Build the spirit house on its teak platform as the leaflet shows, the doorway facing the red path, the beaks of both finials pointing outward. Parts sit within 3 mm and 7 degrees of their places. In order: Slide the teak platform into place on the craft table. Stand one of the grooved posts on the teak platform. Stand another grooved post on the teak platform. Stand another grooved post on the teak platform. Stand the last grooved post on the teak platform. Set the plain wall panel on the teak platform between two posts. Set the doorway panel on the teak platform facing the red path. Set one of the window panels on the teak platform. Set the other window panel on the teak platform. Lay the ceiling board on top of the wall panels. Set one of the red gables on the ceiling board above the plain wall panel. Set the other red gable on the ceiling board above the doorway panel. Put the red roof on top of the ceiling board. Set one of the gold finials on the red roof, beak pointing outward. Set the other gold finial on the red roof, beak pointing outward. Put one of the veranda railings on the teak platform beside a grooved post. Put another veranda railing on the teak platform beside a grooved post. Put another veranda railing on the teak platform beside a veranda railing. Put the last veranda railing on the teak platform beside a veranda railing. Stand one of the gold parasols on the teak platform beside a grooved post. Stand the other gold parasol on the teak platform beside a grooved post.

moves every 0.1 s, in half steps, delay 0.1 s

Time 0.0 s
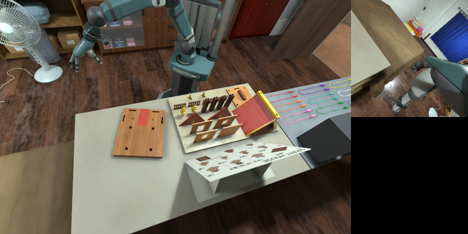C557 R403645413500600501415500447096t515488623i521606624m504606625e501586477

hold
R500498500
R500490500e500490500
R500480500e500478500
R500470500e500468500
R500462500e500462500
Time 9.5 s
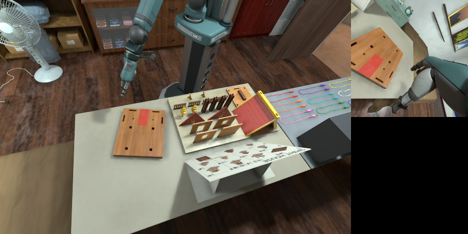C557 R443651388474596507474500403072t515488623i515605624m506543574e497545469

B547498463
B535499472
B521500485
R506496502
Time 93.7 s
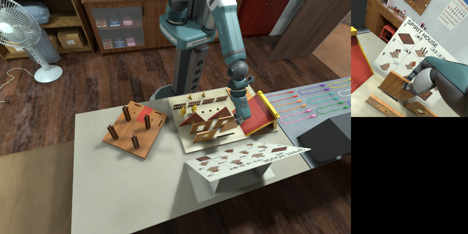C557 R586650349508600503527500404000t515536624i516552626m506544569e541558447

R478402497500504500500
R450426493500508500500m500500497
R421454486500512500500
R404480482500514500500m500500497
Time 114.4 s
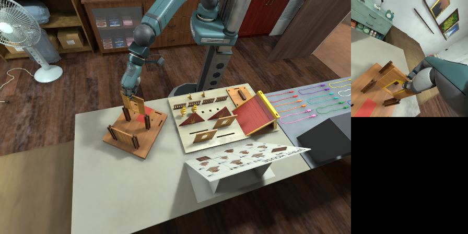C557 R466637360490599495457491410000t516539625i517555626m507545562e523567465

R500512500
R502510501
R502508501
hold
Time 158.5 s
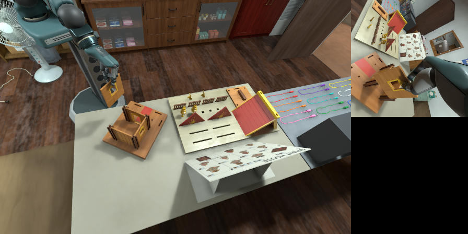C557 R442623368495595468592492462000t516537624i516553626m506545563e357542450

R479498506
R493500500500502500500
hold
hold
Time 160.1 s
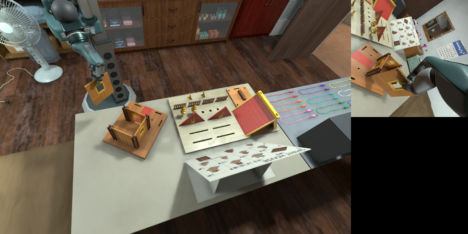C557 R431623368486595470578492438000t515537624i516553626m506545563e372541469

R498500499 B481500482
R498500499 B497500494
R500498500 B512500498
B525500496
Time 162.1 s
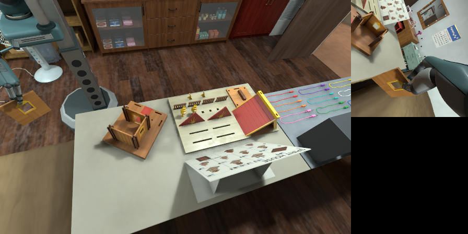C557 R378623341486595471577492437000t515537624i516553626m506545563e319541442

B511500553
B512500561
B513501568
R501498503 B514501573
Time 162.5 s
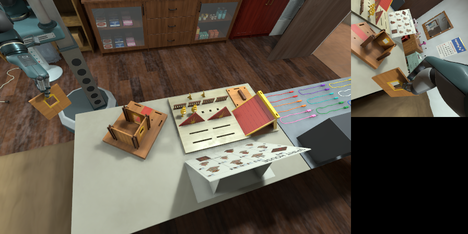C557 R401623354492595469587492452000t515537624i516553626m506545563e325541443

B515501576
B515501576
R500500500 B515501575
B514501570
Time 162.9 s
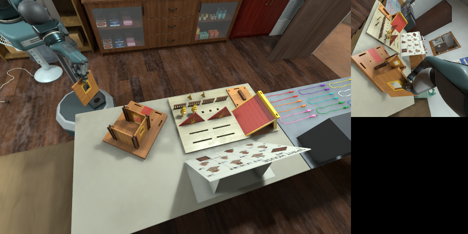C557 R427623377499595468596492474000t515537624i516553626m506545563e332541446

B513501565
B511501558
B510500549
B508500538
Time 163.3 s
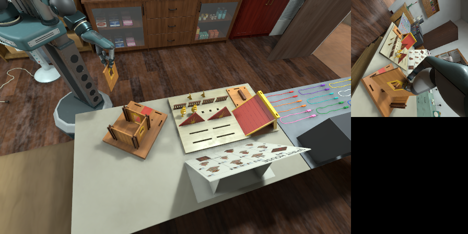C557 R443623398505595468599492491000t515537624i516553626m506545563e337541449

R498500499 B505500527
R498500499 B503500515
R498498499
hold
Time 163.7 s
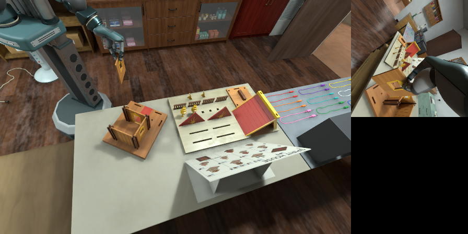C557 R446623405507595468600492497000t515537624i516553626m506545563e338541450

hold
hold
hold
B493500500
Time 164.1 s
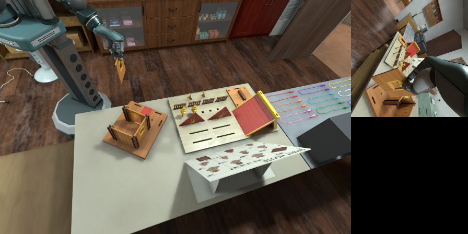C557 R446623405507595468600492496000t515537624i516553626m506545563e338541450

B480500500
B465500500
B454500500
B446500500
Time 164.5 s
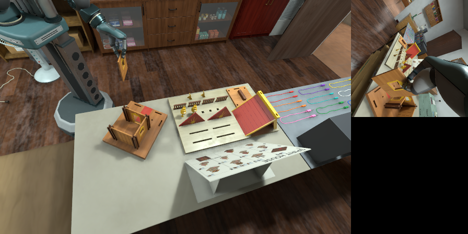C557 R452623417507595468600492496000t515537624i516553626m506545563e344541463

B443500500
B444500500
B450500500
B459500500
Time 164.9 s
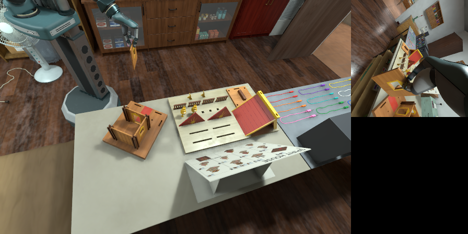C557 R461623440507595468600492496000t515537624i516553626m506545563e353541485

B472500500
Rt503508497i501493498 B487500500
B501500506
B510500520
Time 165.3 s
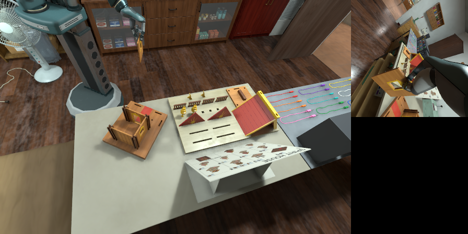C557 R465623447507595468600492497000t516537624i516554626m506545563e356541492

B517501538
R501500506 B523501552
B527501560
Rt500507498 B529502565
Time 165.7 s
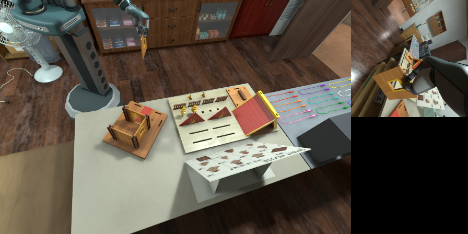C557 R471623461511595470599492511000t517537624i516554626m506545563e358541490

R500498500 B529502567
B527502562
B523501552
B518501540
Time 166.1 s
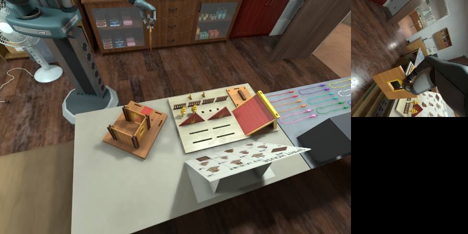C557 R477623480516595472596492528000t516537624i516554626m506545563e360541489

R500500500 B512501526
R500500500
R498500499
hold
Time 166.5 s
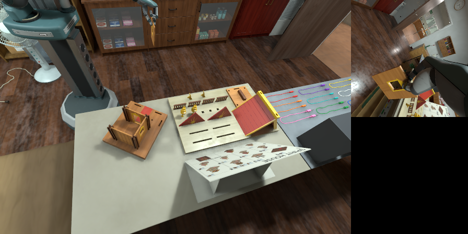C557 R478623487518595473594492534000t516537624i516554626m506545563e361541488

hold
hold
B500500497
B500500489
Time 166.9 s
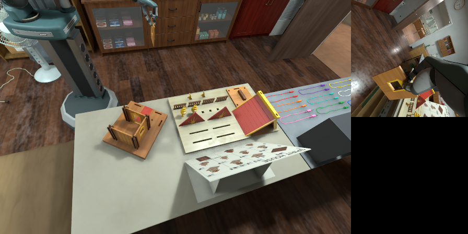C557 R478623486518595473594492534000t516537624i516554626m506545563e361541488

B500500477
R499500497 B500500465
B501500455
R499498497 B501500446
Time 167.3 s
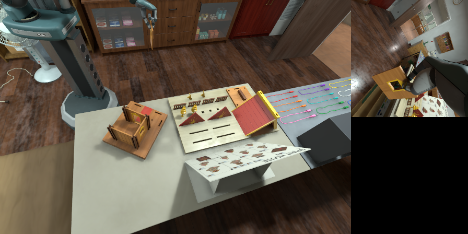C557 R476623472516595472596492526000t516537624i516554626m506545563e359541482

B500500438
B500500432
R497500501 B501500428
B501500425
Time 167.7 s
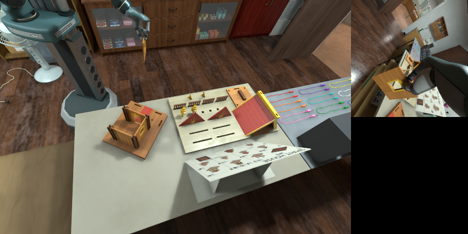C557 R465623434509595469600492504000t516537624i516554626m506545563e354541471

B501500423
B500500423
B500500425
B501500429
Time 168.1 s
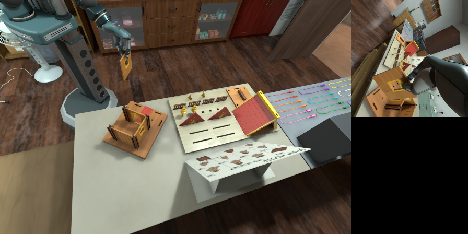C557 R447623402503595468598492484000t516537624i516554626m506545563e345541461

B501500435
B501500443
B500500450
R502498501 B500500460
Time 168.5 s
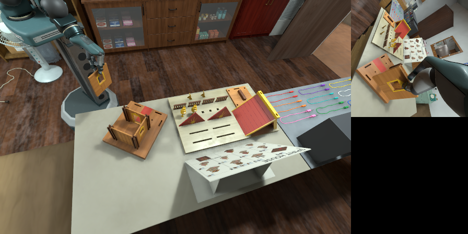C557 R425623377496595468593492465000t516537624i516554626m506545563e336541454

B500500470
B501500482
R499500502
R501500503 B504500509
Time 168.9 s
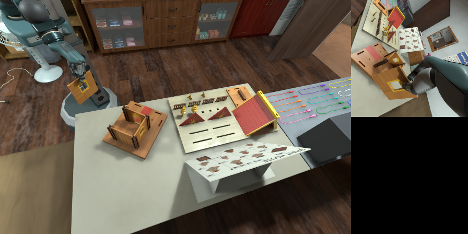C557 R414623367494595468590492458000t516537624i516554626m506545563e333541452

Rt500507498i502492497 B510500526
R502498501 B517501542
B522501554
R500500500 B525501561
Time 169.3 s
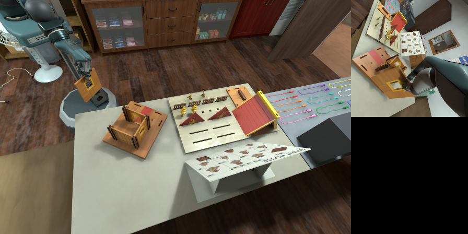C557 R425623377498595468595492469000t515537624i517553626m506545563e334541451

B525502564
B525502563
B522501553
B517501540
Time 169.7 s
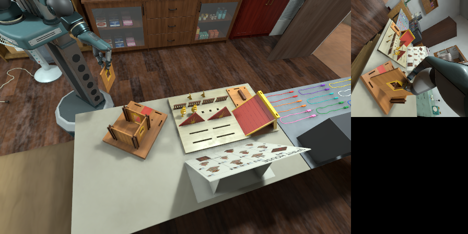C557 R439623392503595468599492485000t515537624i517553626m506545563e337541449

B510501527
hold
R500498500
R498498499
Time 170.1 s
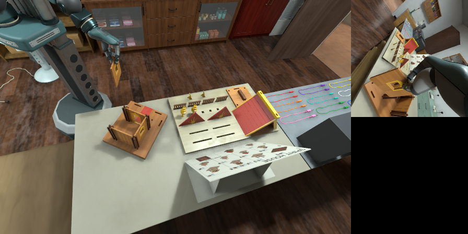C557 R443623398505595468599492492000t515537624i517553626m506545563e337541449

hold
hold
B500500500
B496500500
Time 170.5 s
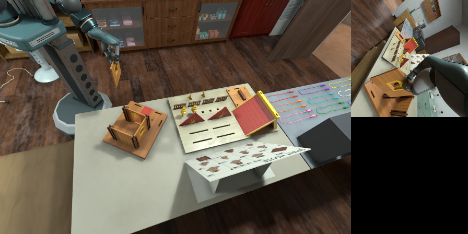C557 R443623398505595468599492492000t515537624i517553626m506545563e337541449

B485500500
B470500501
Rt502507498i500493497 B457500503
B448499504
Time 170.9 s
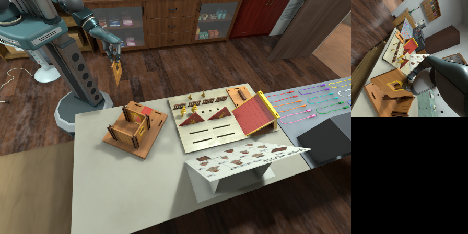C557 R446623405505595468599492491000t515537624i517553626m506545563e342541459

B443499504
B443499501
B448500500
B456500499
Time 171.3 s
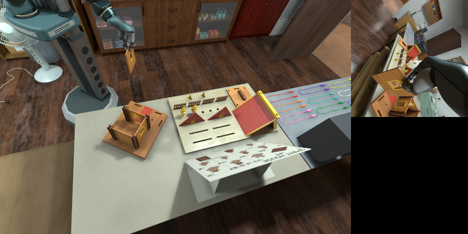C557 R459623431505595468599492492000t516537624i516553625m506545563e353541481

B468500500
B483500501
B497500504
B505500513
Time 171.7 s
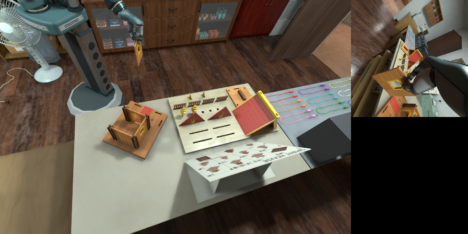C557 R463623440505595468599492492000t516537624i516553625m506545563e357541490

B510500528
R502500504 B513500543
R502500504 B516500556
B518501564
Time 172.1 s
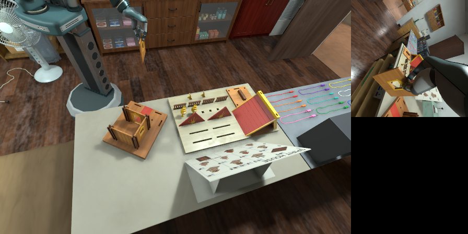C557 R470623452509595469600492502000t516537624i516553625m506545563e360541491

R499498502 B520501568
B520501567
B518501563
B516500555
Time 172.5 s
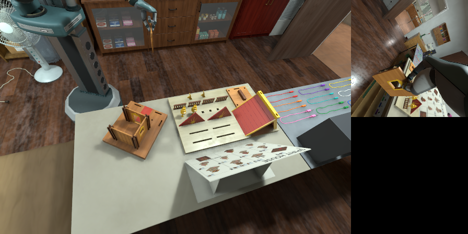C557 R480623481516595472596492525000t516537624i516553625m506545563e363541493

B512500543
R498500499 B508500530
R498500499 B504500515
R499498497
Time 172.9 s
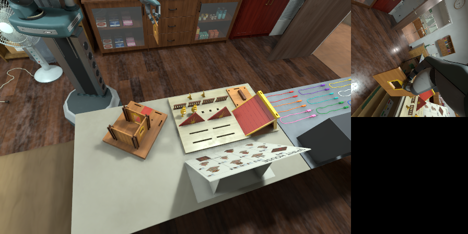C557 R482623493518595473594492534000t516537624i516553625m506545563e365541495

hold
hold
R499500502
hold
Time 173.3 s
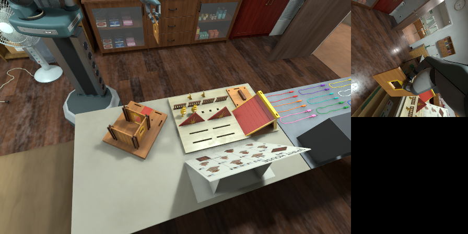C557 R482623493518595473594492534000t516537624i516553625m506545563e365541495

hold
R494500477500504500500
R487500448500508500500
R482500423500512500500
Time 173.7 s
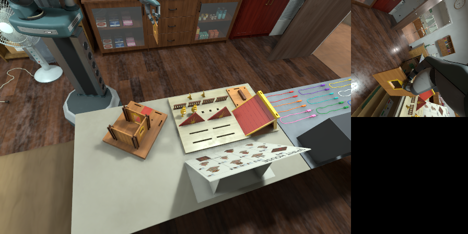C557 R480623485517595472595492530000t516537624i516553625m506545563e364540493

R478502406499514502500
R477502398499516502500
R475502392499518502500
R474502391497518501500
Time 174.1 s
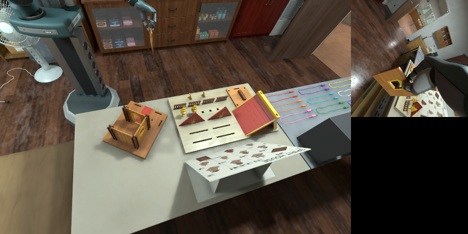C557 R475624466513595470598493519000t516537624i516553625m506545563e362539486

R474502391497516501500
R475502392499518502500
R475502390499518502500
R475502390497518501500
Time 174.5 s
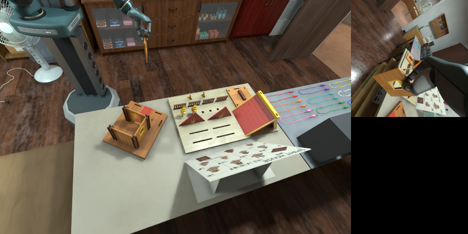C557 R469624440508594468600494505000t516537624i516553625m506545563e360539478

R474502391497516501500
R474502391499516502500
R474502391500518500500
R474502391500516500500
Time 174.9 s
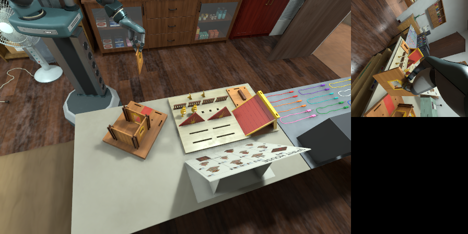C557 R464625419503594467600494494000t516537624i516553625m506545563e360542470

R475500392497516501500
R474502391499516502500
R474502391499516502500
R474502391497514501500
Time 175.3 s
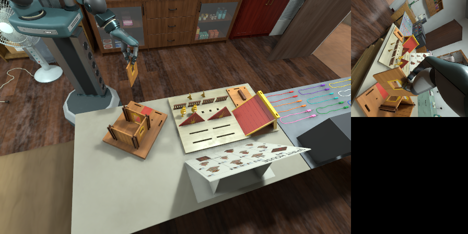C557 R459626396498594467598495482000t516537624i516553625m506545563e361547461

R474502391497514501500
R474502391499514502500
R475502392500514500500t500508498i501493498
R474502394500514500500
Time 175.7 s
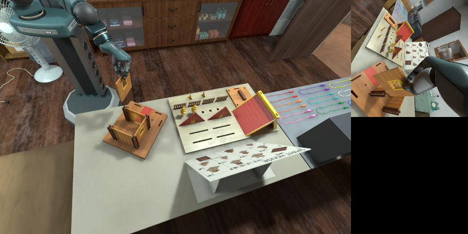C557 R454626373494594467596496471000t516537624i516553625m506545563e362557450

R473504396497512501500
R476512410497510501500
R481522427500508500500
R491528460
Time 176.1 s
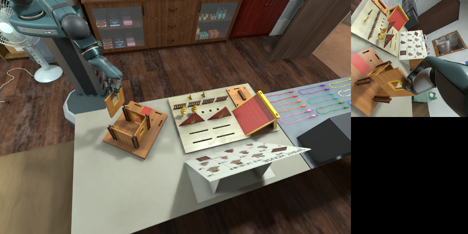C557 R449629353491594467593497464000t515537624i516554626m506545563e363571440

R497530486498502499500
R498518499
R497508501
hold
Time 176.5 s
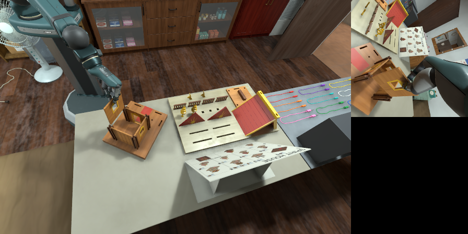C557 R448633352491594467593496463000t515537624i516554626m506545563e363574439

hold
hold
R499502502
R496506502499502497500
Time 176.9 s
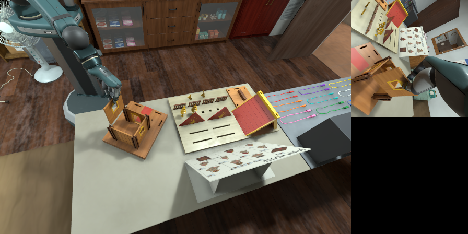C557 R448634352491594467593496463000t515537624i516554626m506545563e363573439

R494508501
R494508501
R497512501
R500514500
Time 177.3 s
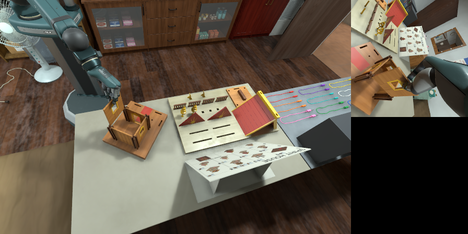C557 R447636352492594467592495462000t515537624i516554626m506545563e362572439

R500512500
R500510500
R500506500
R500502500
